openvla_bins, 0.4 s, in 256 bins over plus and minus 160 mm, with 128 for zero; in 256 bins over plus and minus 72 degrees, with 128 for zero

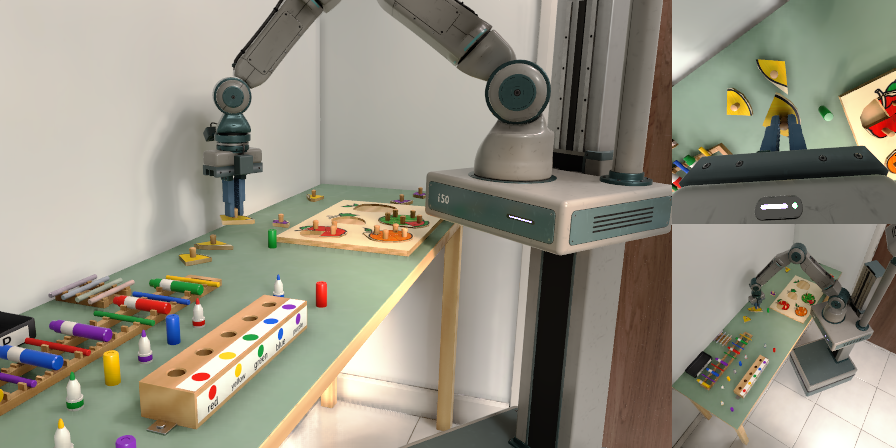R -203 -28 1285, -2 97 23, 71 -15 68, 11. Base. Camera 369, 1 -97 -24

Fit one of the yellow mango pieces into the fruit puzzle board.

186 114 191 128 151 134 0 128 128 128
